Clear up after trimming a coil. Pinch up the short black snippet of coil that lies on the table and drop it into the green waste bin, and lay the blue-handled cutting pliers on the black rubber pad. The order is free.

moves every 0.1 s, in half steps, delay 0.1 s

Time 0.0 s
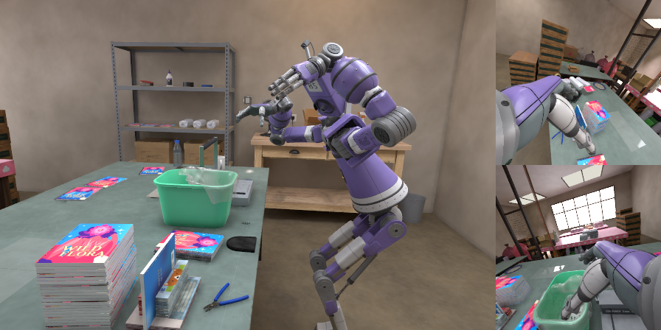C513 R502528609463561430407475528096t515488623i521606624m504606625r487607622e545555693 L519494485422562509515504599096t515512623i521394624m504394625r487393622e606519477

hold
Lm500502500
Li498500500m500519499r500511501
Li496500500m500544485r500542494
Li495500500m502555462r502563467
Lm502541456r503551448
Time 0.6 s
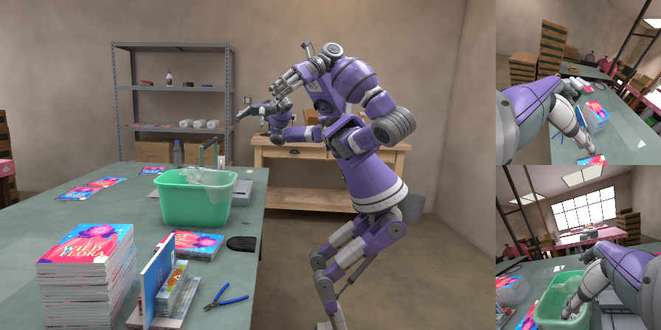C513 R502528609463561430407475528096t515488623i521606624m504606625r487607622e545555693 L519494485422562509515504599081t515512623i517394624m504439609r488437614e606519477

Li498500500m502518469r503524456
Lr501504478
Lm500501494r500501493
Li500501500m500500495r500499496
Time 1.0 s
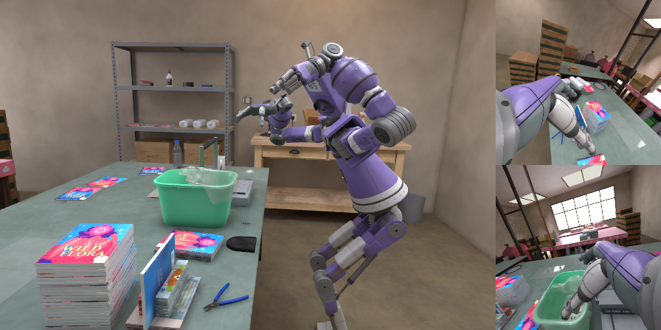C513 R502528609463561430407475528096t515488623i521606624m504606625r487607622e545555693 L519494485422562509515504599072t515512623i516395624m506457578r490461569e606519477

L493510492498502499500t500494501i500506501r500499497
L483524479494506495500t500489501i500511501
L474540465488512493500t500488501i500514498
L465556460485518490500t500489499i499514492e497552488
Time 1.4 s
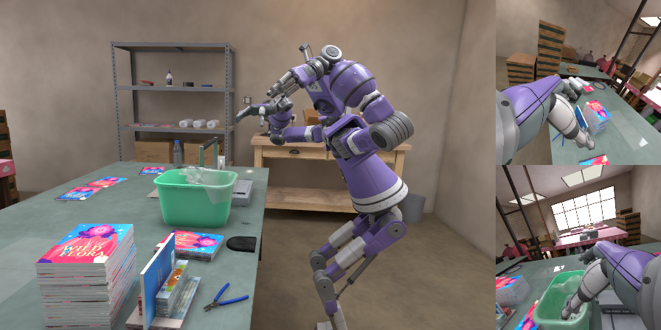C513 R502528609463561430407475528096t515488623i521606624m504606625r487607622e545555693 L516500481424564510520508598056t515502624i516407625m506456574r490460566e602526474

L461566459481522488500t500489494i500514485e538518500
L466574456478522485500t500487485i501512485
L468578457477524484500t500489484i501510491
L468578460476524486500t500491488i501510497
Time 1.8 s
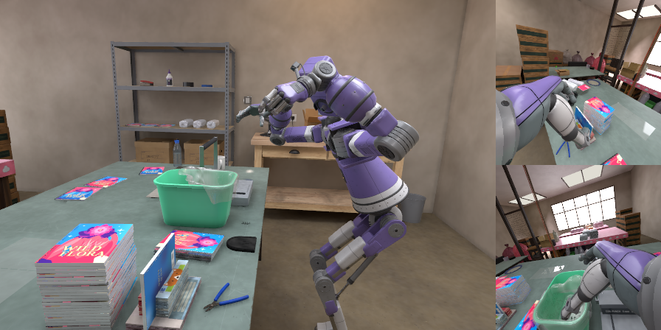C513 R502528609463561430407475528096t515488623i521606624m504606625r487607622e545555693 L508516472434574512538520590031t516486612i516424608m506456574r490460566e610529475

L471576462477524487500t501489495i501505500
L475572467478524485500t502490498i501505500
L475568470477524484500t501496500i501504500
L472570471476526486500
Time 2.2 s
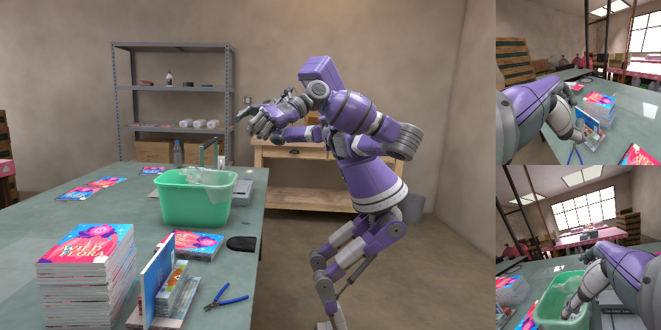C513 R502528609463561430407475528096t515488623i521606624m504606625r487607622e545555693 L502532465444583510557529577017t517475607i517432608m506456574r490460566e613530475

L474570472476526486500t500501500i500502500
L477568474477524484500t500498500
L479568475477524484500t500497500
L477568477478524485500t500499499i500502499
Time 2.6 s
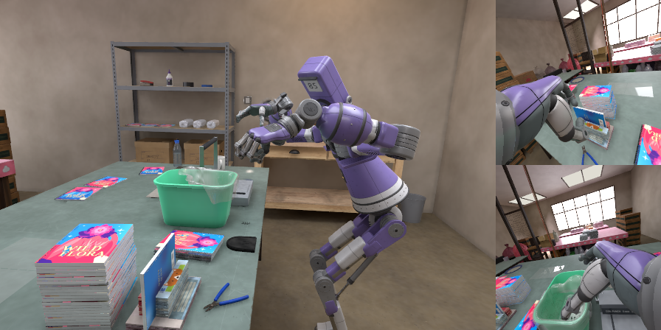C513 R502528609463561430407475528096t515488623i521606624m504606625r487607622e545555693 L497547459456590504574534559015t517475607i517433608m506456574r490460566e610530474

L477570477477524487500t500497498i500504498m500500498r500500498
L479570475476526486500t501499500i500499500m500500501r500500499
L479568478477526484500i500499500m500500501r500500501
L480570480477524484500t500500501i500498501r500500501
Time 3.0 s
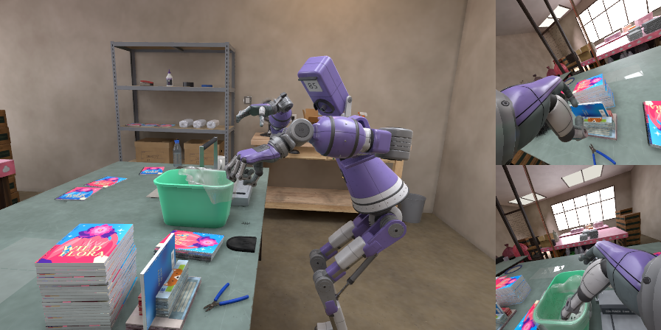C513 R502528609463561430407475528096t515488623i521606624m504606625r487607622e545555693 L493563453466594496587533537013t518473606i518434607m506457574r490460565e605532473

L480574480476524486500
L479574478476526486500
L479574478477526484500
L480578480477524484500
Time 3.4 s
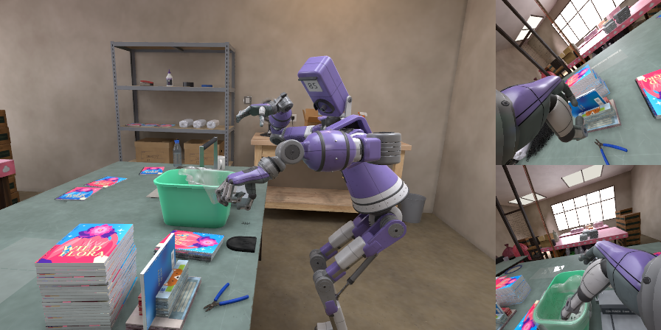C513 R502528609463561430407475528096t515488623i521606624m504606625r487607622e545555693 L489579448475596484595527514013t517473607i518433608m506457574r490460566e597535473

L480582480476524486500
L482582481476524486500
L483588479476526486500
L482592478476526486500
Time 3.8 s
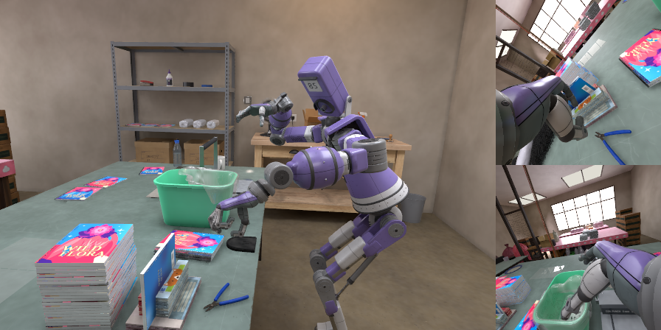C513 R502528609463561430407475528096t515488623i521606624m504606625r487607622e545555693 L485598443482594471598517492013t517473607i518433608m506457574r490460566e587542473

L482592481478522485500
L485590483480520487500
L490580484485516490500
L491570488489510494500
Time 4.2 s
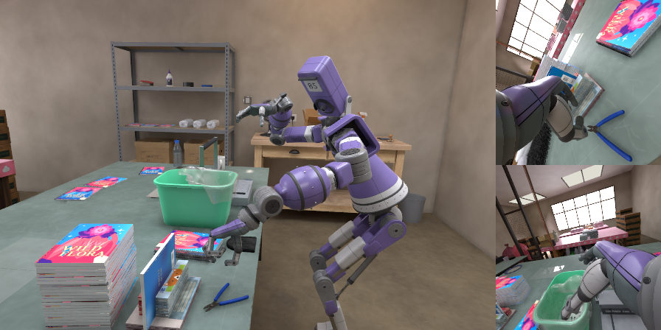C513 R502528609463561430407475528096t515488623i521606624m504606625r487607622e545555693 L482617439485591461597505475013t517473607i518433608m506457574r490460566e577551476

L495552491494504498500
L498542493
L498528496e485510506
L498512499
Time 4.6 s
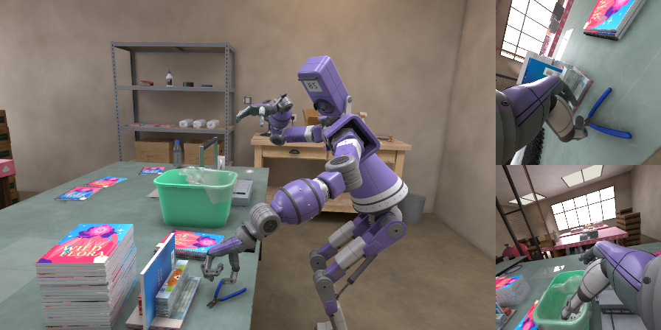C513 R502528609463561430407475528096t515488623i521606624m504606625r487607622e545555693 L481627438486590459596503473013t517473607i518433608m506457574r490460566e572556478

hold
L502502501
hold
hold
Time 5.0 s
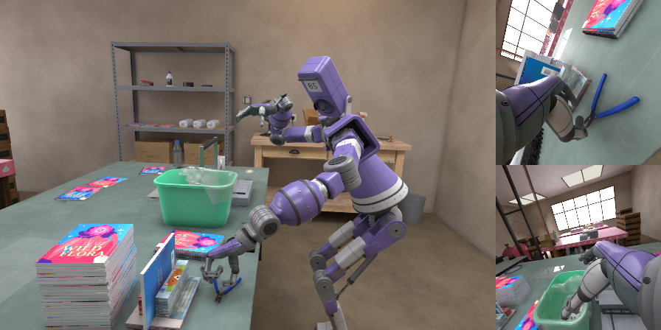C513 R502528609463561430407475528096t515488623i521606624m504606625r487607622e545555693 L481627438485590459596504473013t517473607i518433608m506457574r490460566e572556478

L500498500500502500500
L505492504500508500500
L511484506501514498500
L516482512501522498500
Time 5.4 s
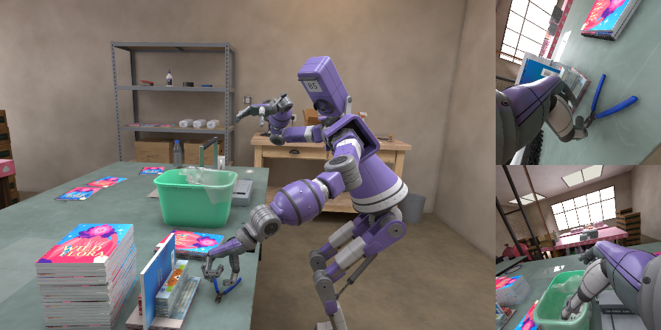C513 R502528609463561430407475528096t515488623i521606624m504606625r487607622e545555693 L482625438483590460595503468013t517473607i518433608m506457574r490460566e574555477

L519484518503528500500
L521490519502528501500
L522496520500528500500
L521504519501524498500
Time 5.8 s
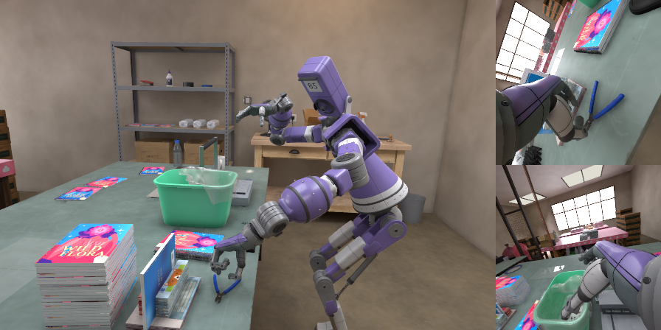C513 R502528609463561430407475528096t515488623i521606624m504606625r487607622e545555693 L486623443476590465586503449013t517473607i518433608m506457574r490460566e578552476

L519512518503520500500
L514522511
L508526506500504500500
L502520504
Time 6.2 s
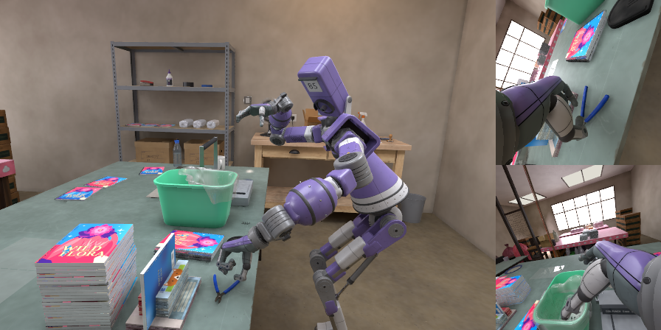C513 R502528609463561430407475528096t515488623i521606624m504606625r487607622e545555693 L489627446472591468581504441013t517473607i518433608m506457574r490460566e579553475

hold
L500502500
hold
L500502500
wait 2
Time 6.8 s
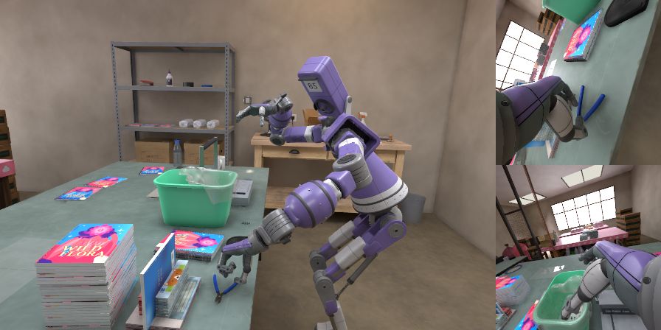C513 R502528609463561430407475528096t515488623i521606624m504606625r487607622e545555693 L489628446473591468581504441013t517473607i518433608m506457574r490460566e579553476

hold
L500502500
L500506500
L500510500
L500512500
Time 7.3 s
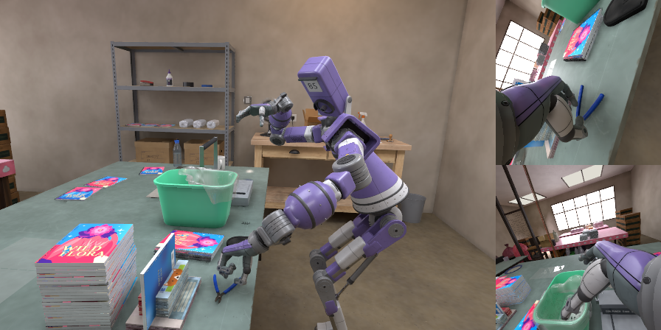C513 R502528609463561430407475528096t515488623i521606624m504606625r487607622e545555693 L489629446473591468581504441013t517473607i518433608m506457574r490460566e578554476

L501512498
L501512498
L500512500
L500512500
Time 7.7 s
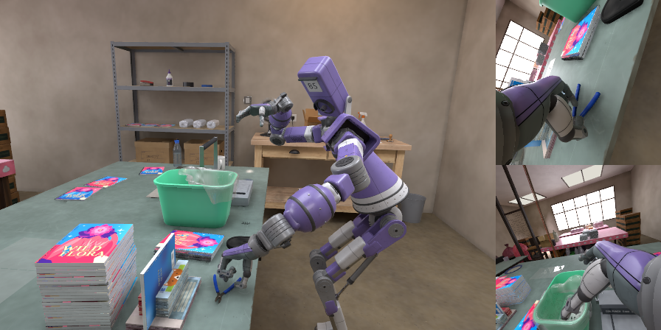C513 R502528609463561430407475528096t515488623i521606624m504606625r487607622e545555693 L489632445473591468581504441013t517473607i518433608m506457574r490460566e578556476

L500510500
L500510500
L500512500
L500512500
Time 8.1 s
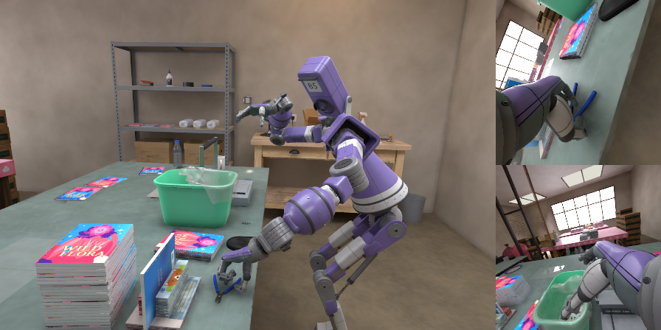C513 R502528609463561430407475528096t515488623i521606624m504606625r487607622e545555693 L489635445473591468581504441013t517473607i518433608m506457574r490460566e577558477

L500512500
L500510500
L500500500
hold
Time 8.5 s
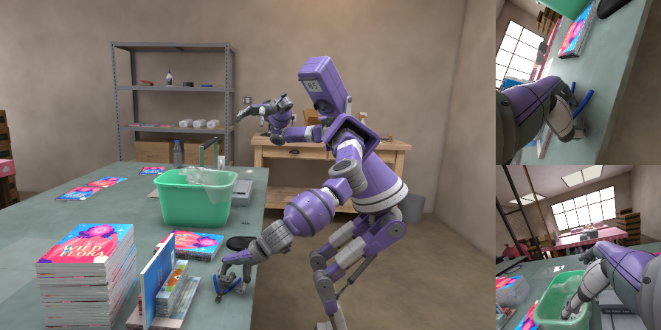C513 R502528609463561430407475528096t515488623i521606624m504606625r487607622e545555693 L489636445473591468581504441013t517472606i518433608m506457574r490460566e577558477

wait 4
Lt501498500i500502500
L499500502t500495500i500505500
Li500505500
Lt500497500i500505500
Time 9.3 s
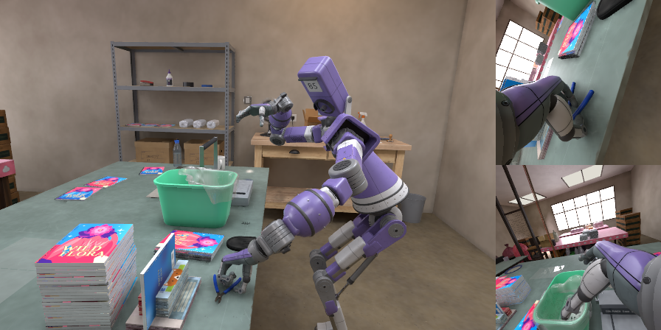C513 R502528609463561430407475528096t515488623i521606624m504606625r487607622e545555693 L489636446473591468581504441007t517469606i518437608m506457574r490460566e577558477

Li501505500
Lt501499500i501505500
Lt500498500i500505500
Lt500497500i500505500
